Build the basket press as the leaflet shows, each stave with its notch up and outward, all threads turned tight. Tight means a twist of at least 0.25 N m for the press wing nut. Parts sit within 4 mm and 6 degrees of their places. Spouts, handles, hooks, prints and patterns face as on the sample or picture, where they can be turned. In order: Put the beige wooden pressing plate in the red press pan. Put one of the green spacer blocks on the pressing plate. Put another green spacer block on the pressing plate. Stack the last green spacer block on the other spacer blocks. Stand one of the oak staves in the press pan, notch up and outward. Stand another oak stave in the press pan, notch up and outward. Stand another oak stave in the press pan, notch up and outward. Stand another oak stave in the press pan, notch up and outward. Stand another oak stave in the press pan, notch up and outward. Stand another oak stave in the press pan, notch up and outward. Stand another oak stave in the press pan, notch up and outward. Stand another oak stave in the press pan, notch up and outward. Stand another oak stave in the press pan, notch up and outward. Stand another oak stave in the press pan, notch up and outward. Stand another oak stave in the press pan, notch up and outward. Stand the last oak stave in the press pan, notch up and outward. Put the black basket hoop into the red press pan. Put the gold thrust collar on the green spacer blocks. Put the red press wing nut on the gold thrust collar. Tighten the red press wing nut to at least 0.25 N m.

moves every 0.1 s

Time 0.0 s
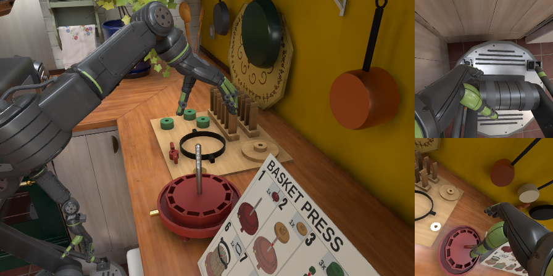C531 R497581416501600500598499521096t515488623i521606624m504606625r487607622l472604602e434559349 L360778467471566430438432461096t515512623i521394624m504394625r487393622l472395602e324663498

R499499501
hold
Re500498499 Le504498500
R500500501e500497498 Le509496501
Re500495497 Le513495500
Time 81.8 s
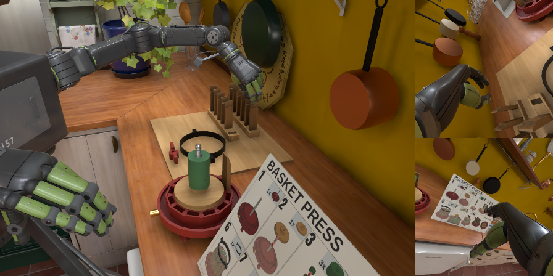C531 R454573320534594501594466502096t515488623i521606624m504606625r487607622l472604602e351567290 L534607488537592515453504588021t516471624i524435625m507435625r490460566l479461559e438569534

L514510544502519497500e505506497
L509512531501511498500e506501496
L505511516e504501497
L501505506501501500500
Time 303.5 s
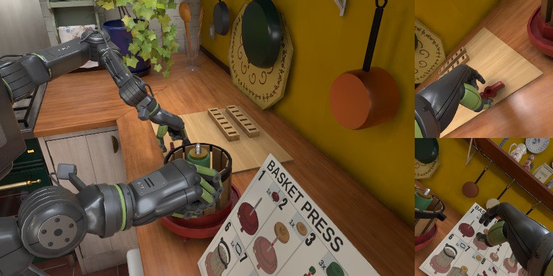C531 R496589346555576534565436540023t515528625i524565626m506566626r490540566l478539559e392577276 L470642466500600500403500474027t515483625i515424626m506457574r490460567l479461560e403572521

L498512500
L499506500
hold
hold
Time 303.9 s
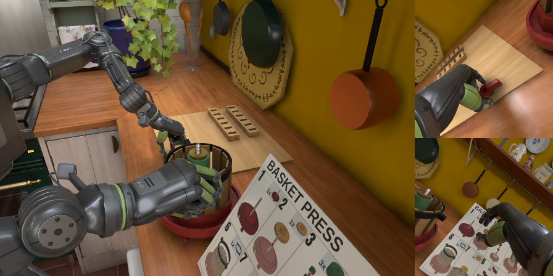C531 R496589346555576534565436540023t515528625i524565626m506566626r490540566l478539559e392577276 L470645466500600500403500474027t515483625i515424626m506457574r490460567l479461560e403573520

hold
Lt500495500i500506500
hold
Lt500495500i500507500
Lt500495500i500507500
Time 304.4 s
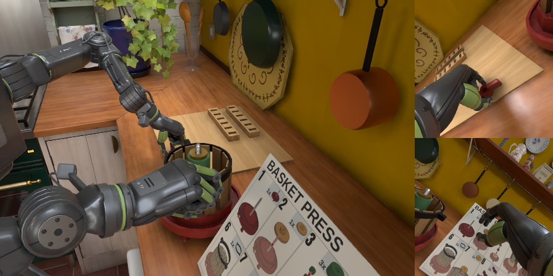C531 R496589346555576534565436540023t515528625i524565626m506566626r490540566l478539559e392577276 L470645466500600500403500474019t515478625i515431626m506457574r490460567l479461560e403573520

Lt500495500i500507500
Lt500495500i500507500
Lt500495500i500502499
Lt500496499i500506498r500500499
Lt501489497i502513496m500500498r500500497l500500498
Lt501484495i503519494m500500497
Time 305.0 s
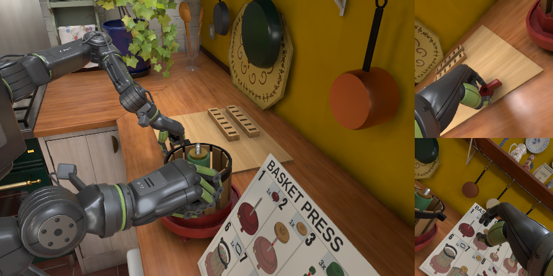C531 R496589346555576534565436540023t515528625i524565626m506566626r490540566l478539559e392577276 L470645466500600500403500474013t515474625i515435626m506457574r490460566l479461559e403573520

Lt501482495i503519494m500500497r500500497l500500497
Lm500500497r500500497
L499494499m500500497r500500497l501500498
L499486499m500500497r500500497l501499498
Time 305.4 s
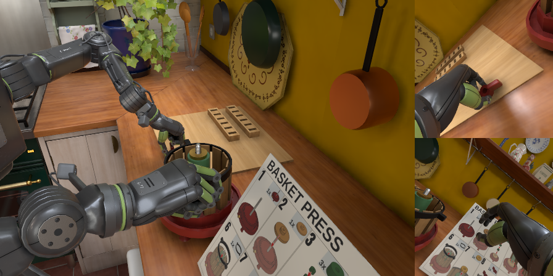C531 R496589346555576534565436540023t515528625i524565626m506566626r490540566l478539559e392577276 L470645466500600500403500474012t515474625i515437626m506456570r490460562l479460556e403573520

L501473496m500500497r500500497l500499498
L502460491500498500500e504486496
L504449483500496500500m500500497r500499497l500500498e513479488
L507442475500493500500e521471480
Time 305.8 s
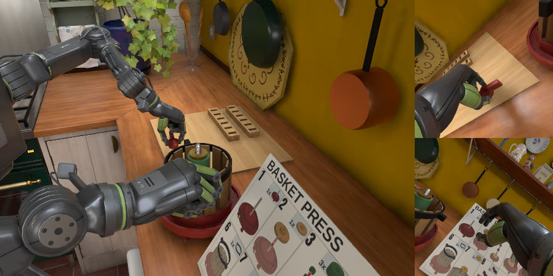C531 R496589347555576533565436540023t515528625i524565626m506566626r490540566l478539559e392577276 L471630462500600500404500471012t515474625i515437626m506456567r490460559l479460553e405568519

L509440468500490500500m500500497l500499498
L510440464500489500500
L510442462501489500500m500499498r499499499l500499499
L511443462501489500500e525464456
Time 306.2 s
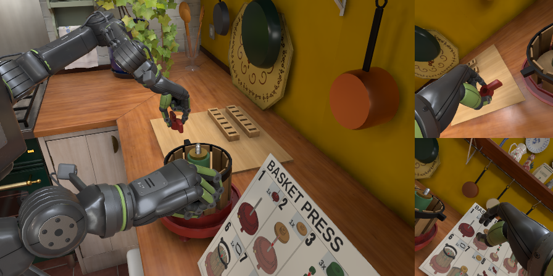C531 R496589346555577533565436540023t515528625i524565626m506566626r490540566l478539559e392577276 L476608450500600500409500459012t515474625i515437626m506456564r490459557l478459552e417553506

L511444461500489500500e520464453
L511444461500489500500r500498499e516467451
L511445461500490500500e513470448
L512446459500490500500e510473444
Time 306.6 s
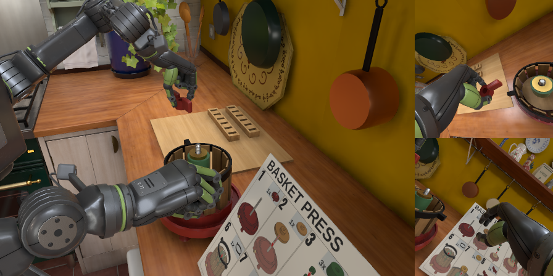C531 R496589346555576534565436540023t515528625i524565626m506566626r490540566l478539559e392577276 L482581431500600500418500443013t515474625i515437626m506455563r490457556l478458551e425539485

L513451456500489500500e507475436
L515457451500489500500e501476427
L515480452500489499500e502489430
L512514457500489499500e509509443
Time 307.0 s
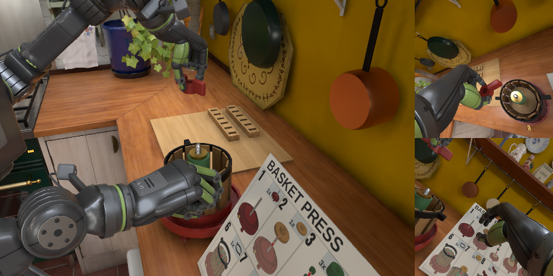C531 R496589346555576534565436540023t515528625i524565626m506566626r490540566l478539559e392577276 L490565411500600501428500430013t515474625i515437626m506455563r490457556l478458551e428530456

L509542470499490499500e514521464
L505551486499493499500e514523484
L502545498499496499500t502481494e512520496
L499532502500498500500e508514499
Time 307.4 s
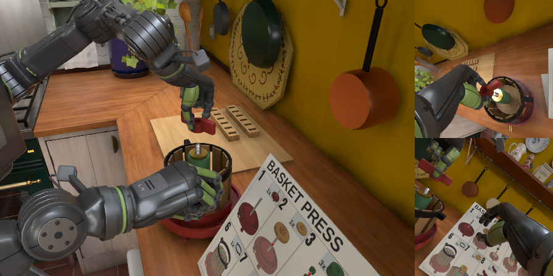C531 R496589346555577534565436540023t515528625i524565626m506566626r490540566l478539559e392577276 L493585402500600500436500423013t515474624i515437626m506455563r490457556l478458551e433538448

L498518502
hold
hold
L499498501
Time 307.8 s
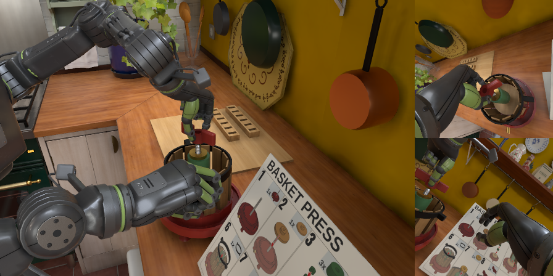C531 R496589346555576534565435540023t515528625i524565626m506566626r490540566l478539559e392577276 L493590402500600501437501422012t515473624i515436626m506455563r490457556l478458551e435540448

hold
hold
hold
L498498503
L498498504
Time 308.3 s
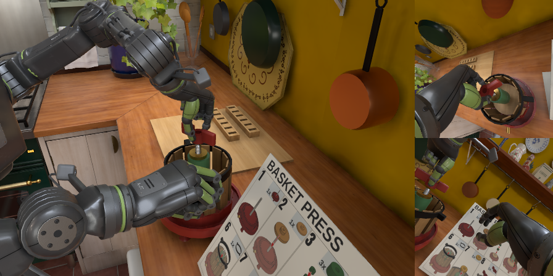C531 R496589346555576534565436540023t515528625i524565626m506566626r490540566l478539559e392577276 L493590403500600501437500423012t515473624i515436626m506455563r490457556l478458551e435540448

hold
hold
hold
L499499501
L498502501500499499500
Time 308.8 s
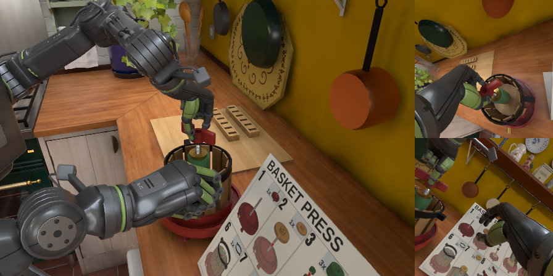C531 R496589346555576534565436540023t515528625i524565626m506566626r490540566l478539559e392577276 L493590403500600501437500423012t515473624i515436626m506455563r490457556l478458551e435540448

L498504502500499498500
L498504502
L499503502
L499503501500499500500
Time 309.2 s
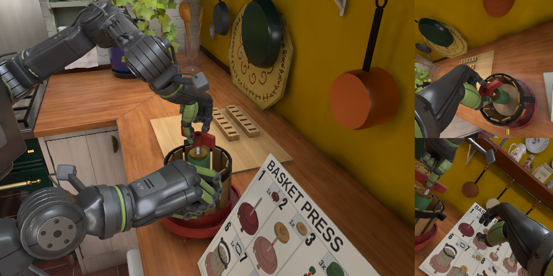C531 R496589346555576534565436540023t515528625i524565626m506566626r490540566l478539559e392577276 L493592403502600501437502422012t515473624i515436626m506455563r490457556l478458551e435541449

L499503501
L499504501
L499503502
L499502503
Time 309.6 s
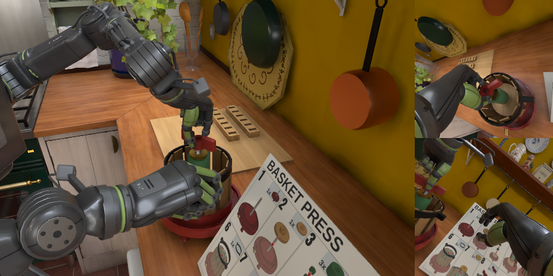C531 R496589346555576534565435540023t515528625i524565626m506566626r490540566l478539559e392577276 L493594403502600501438502421012t516473624i515436626m506455563r490457556l478458551e436542449

L499498502
hold
hold
hold
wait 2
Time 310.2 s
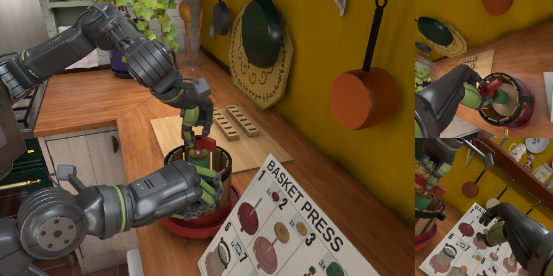C531 R496589346555576534565436540023t515528625i524565626m506566626r490540566l478539559e392577276 L493594403501600501438502421013t516474624i515437626m506455563r490457556l478458551e436542449

L499499502500508500500
L499499502500516500500
L498498502499520500500
L499498501499520500500
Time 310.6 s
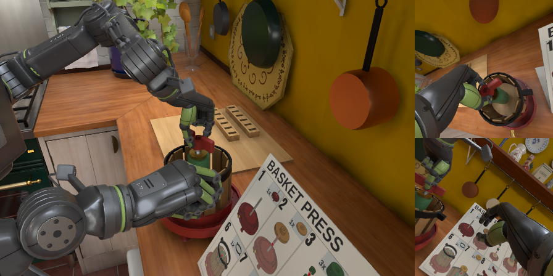C531 R496589346555576534565435540023t515528625i524565626m506566626r490540566l478539559e392577276 L493594403501600501424501435012t517473624i515436626m506455563r490457556l478458551e435542454

L499498501500520499500
L498498501500518499500e499499516
L499498501500512500500t499482495
hold
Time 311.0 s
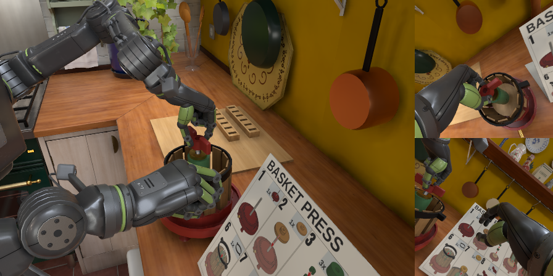C531 R496589346555576534565435540023t515528625i524565626m506566626r490540566l478539559e392577276 L493594403502600501410502456012t517474624i515437626m506455563r490457556l478458551e435541461

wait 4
L498498501
hold
hold
L498499501t499491498i501509498
Lt501500500i500501500
Lt500502500i500498500
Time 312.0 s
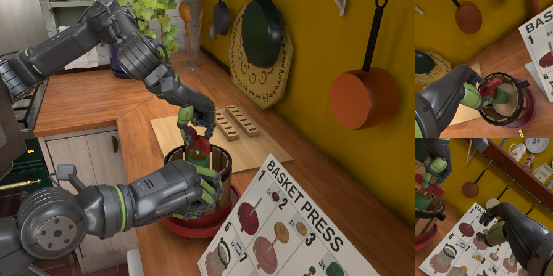C531 R496589346555576534565436540023t515528625i524565626m506566626r490540566l478539559e392577276 L493594403502600501411502455013t517474624i515435626m506455563r490457556l478458551e435541461

L499499501t500504500i500497500
Lt499510500i500489499m500500502r500501502l500501501
Lt499521500i501477499m500503504r500504503l500500503
Lt499529500i500469499m500502508r500501505l500501504
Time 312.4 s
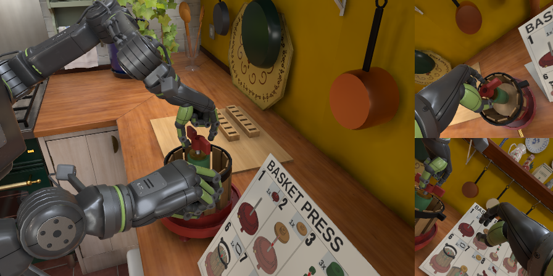C531 R496589346555576534565435540023t515528625i524565626m506566626r490540566l478539559e392577276 L493594402502600500410502455038t516490625i515417626m506457566r490460558l478459553e435541461

Lt499521500i500478500m500501507r500501503l501503504
Lm500499506r500499505l501502504
Ll501501504
Lm500499502r500499503
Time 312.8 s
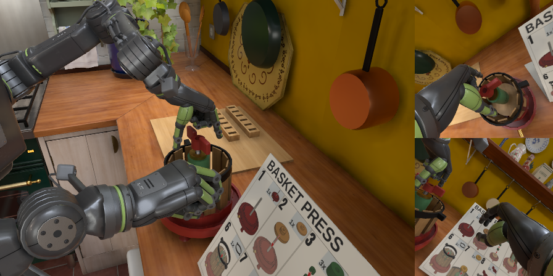C531 R496589346555576534565436540023t515528625i524565626m506566626r490540566l478539559e392577276 L493594402502600501410502455063t515506625i515400626m506457573r490459564l479461559e435541461

Lr500500502
hold
Lr500501501
Lr500501501
L497498500
L495497497499500501500
L494496491499500502500
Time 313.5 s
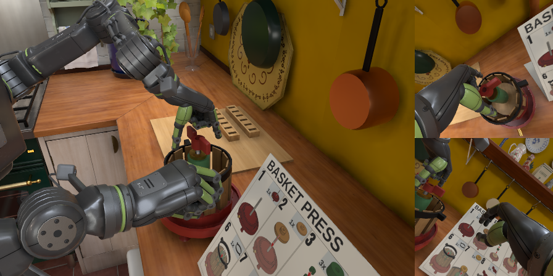C531 R496589346555576534565436540023t515528625i524565626m506566626r490540566l478539559e392577276 L492594402501600500410501455063t515506625i515400626m506456574r490460566l479461559e435541460

L494496484
L492497478
L488497475
L478497476e496494480
